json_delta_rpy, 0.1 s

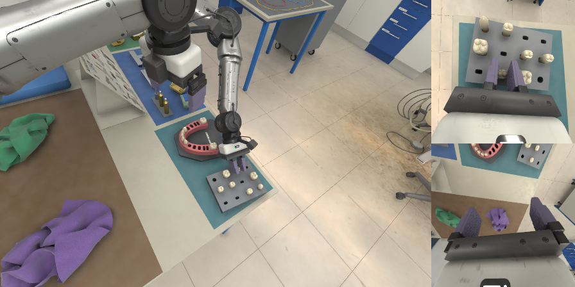R 519 39 400, 2 11 -99, 100 8 3, 94. L 671 187 53, 70 -30 -65, -39 -92 0, 18. Base. Camera 761 -172 676, -29 50 -82, 75 65 13

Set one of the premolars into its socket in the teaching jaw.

{"left": {"position": {"x": 0.1, "y": 0.0, "z": 12.0}, "grip": 0.00}}
